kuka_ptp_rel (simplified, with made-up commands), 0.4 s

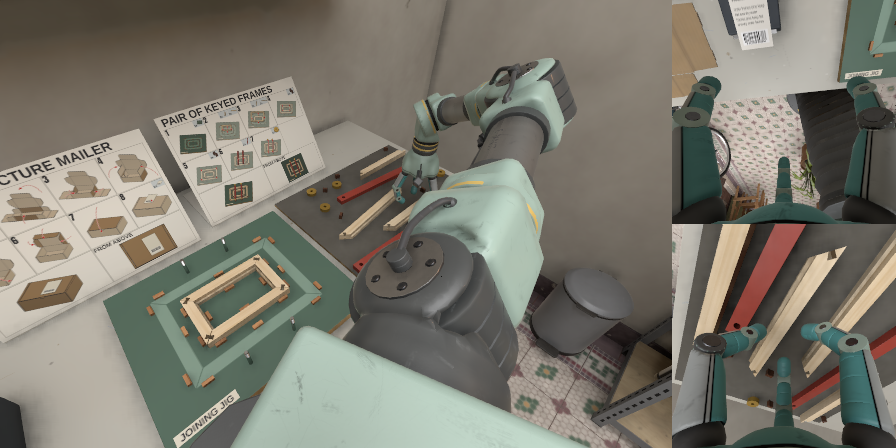R joints 57 104 -96 65 -82 69 135, 144 -778 65, 1 0 -100, 93 -36 1, 46, tips 0 -31 146, 27 15 147, -27 16 146. L joints 108 27 -93 107 -109 110 -46, 444 85 279, 0 0 -100, 0 -100 0, 142, tips 0 82 147, 71 -41 147, -71 -41 147. Torso joints 440. Base. Head -65 44. Camera 58 -78 619, 30 -65 -70, -91 -42 0

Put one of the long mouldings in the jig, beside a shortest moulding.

R: PTP_REL {A1 0.07, A2 -2.58, A3 -4.12, A4 -2.07, A5 3.49, A6 -3.73, A7 0.61}
R: GRIP(46.3)
